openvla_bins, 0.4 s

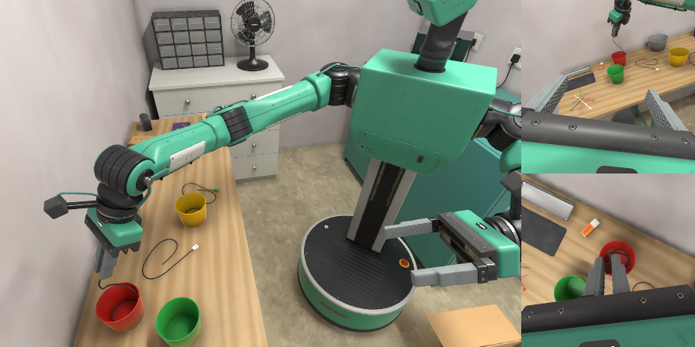R -297 181 539, -34 89 30, -74 -45 50, 11. L 219 119 433, -96 20 17, 11 -31 95, 110. Camera 693, 0 -76 -65

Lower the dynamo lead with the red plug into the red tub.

134 164 149 133 130 125 0 128 128 128 128 128 128 255
